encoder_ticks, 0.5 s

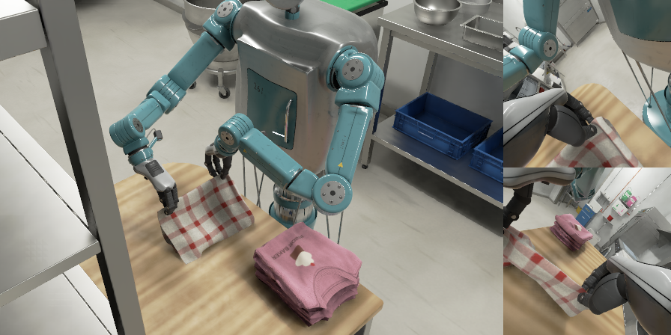R joints 57 9 -45 72 72 -78 -50, 511 16 926, 0 9 -100, -1 100 9, 1, tips 16 42 122, 20 58 125, 3 58 125. L joints 49 25 -61 122 61 -82 -12, 324 8 925, 0 8 -100, 0 100 8, 0, tips 17 -42 122, 21 -57 124, 4 -56 124. Torso joints 334. Base. Camera 1019 901 1848, -53 -58 -62, -74 67 0
2695,2147,1539,2864,2865,1164,1479,1,16,42,122,20,58,125,3,58,125,2601,2336,1356,3431,2742,1117,1914,0,17,-42,122,21,-57,124,4,-56,124,334,0,0,2048

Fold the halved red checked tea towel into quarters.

2654,2195,1561,2873,2891,1175,1420,0,19,62,113,20,42,118,4,50,121,2595,2267,1310,3364,2683,1131,1920,0,19,-63,113,20,-42,118,4,-50,121,334,0,0,2048
